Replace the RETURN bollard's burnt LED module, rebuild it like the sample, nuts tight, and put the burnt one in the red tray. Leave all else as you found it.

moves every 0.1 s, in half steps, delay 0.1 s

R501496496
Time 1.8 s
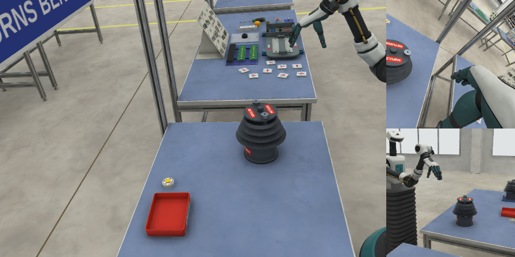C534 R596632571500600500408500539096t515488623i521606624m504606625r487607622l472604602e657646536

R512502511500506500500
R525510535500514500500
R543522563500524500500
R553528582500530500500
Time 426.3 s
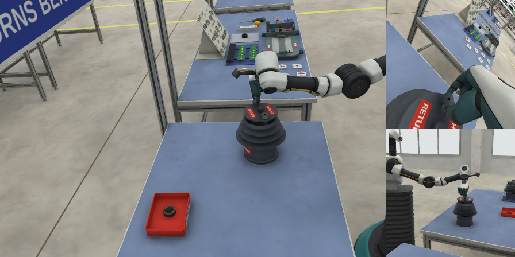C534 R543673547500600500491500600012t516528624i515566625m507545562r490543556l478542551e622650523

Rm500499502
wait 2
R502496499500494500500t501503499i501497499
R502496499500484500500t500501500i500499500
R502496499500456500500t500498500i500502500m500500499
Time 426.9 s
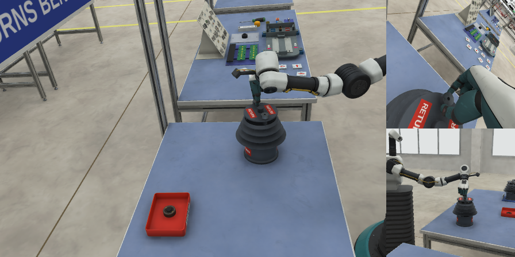C534 R543673547500600500490500599012t516528624i515567626m507544564r490543557l478542552e622650523

R504496499500428500500t500496500i500504500
R504498501500404500500t499493500i500506500m500500502r500499502l500499501
R504498501500390500500m500500506l500500503
R504496501500380500500i500502500m500499507r500497504l501498505
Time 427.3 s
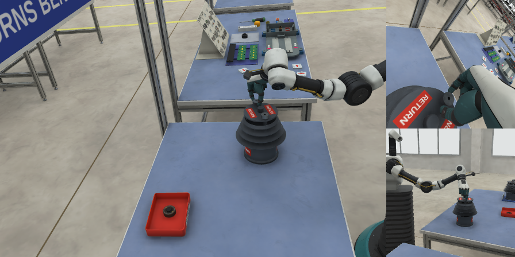C534 R543673547500600500450500587018t516524624i515571626m507544564r490542557l478541552e627661528

R504496501500376502500m500500506r500497504l500499503
R502494499500376502500m500500505r500498504l500500503
R502496499498378500500m500500502l500500502
R502496499498378500500m500500502r500500502
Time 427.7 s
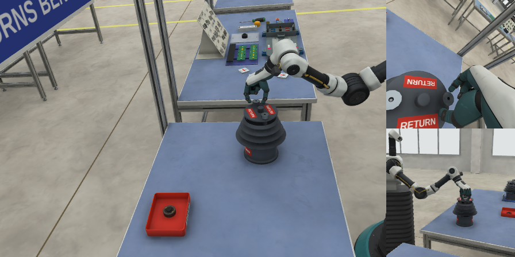C534 R543674547500600501403500523023t515521625i515573626m507544572r490539562l478540556e633670545

R502496499498376500500l501500501
R502496499498380500500r500501502l501500501
R502494500498390500500
R502494500498402500500
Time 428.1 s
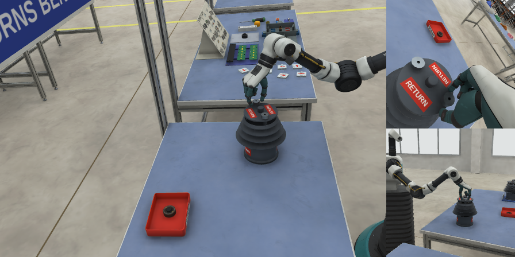C534 R543674547500600501417501444023t515520625i515573626m507543574r490539564l478540558e632662560

R502494499498434501500l500499501
hold
R506496499500494500500
hold
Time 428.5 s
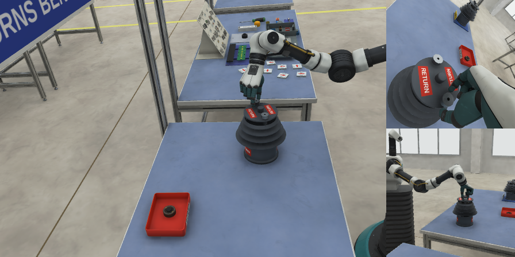C534 R543673547500600500452500412023t515520625i515573626m507543574r490540566l479539559e626652558

R504496499
Rt499505500i500494500
hold
Rt500505500i500494500
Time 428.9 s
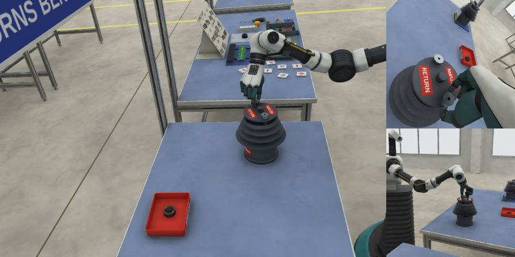C534 R543673547500600500452500412021t515521625i515572626m507543574r490540566l478539559e626652558

Rt500505500i500493500
Rt500505500i500493500
Rt500502500i500499500
Rt501505499i501493498
